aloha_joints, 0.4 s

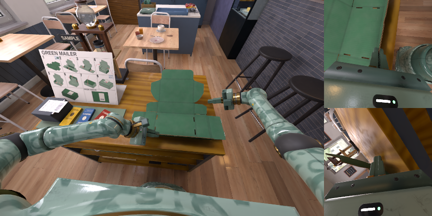R joints 53 29 -32 42 129 -88 42, 612 -245 839, 23 82 -52, -42 -39 -82, 0. L joints 42 50 -70 129 62 -55 -9, 357 57 859, 22 -67 -71, -96 -1 -29, 3. Torso joints 317. Base. Head 6 53. Camera 148 7 1345, 60 6 -80, 10 -100 0
[0.730, 0.874, -1.214, 2.257, 1.087, -0.952, -0.156, 0.02, 0.926, 0.512, -0.552, 0.739, 2.246, -1.543, 0.724, 0.00, 0.317, 0.000, 0.000, 0.000, 0.099, 0.920]

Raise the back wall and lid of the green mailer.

[0.737, 0.892, -1.210, 2.248, 1.141, -0.901, -0.199, 0.00, 0.935, 0.476, -0.539, 0.675, 2.270, -1.451, 0.908, 0.00, 0.317, 0.000, 0.000, 0.000, 0.099, 0.919]
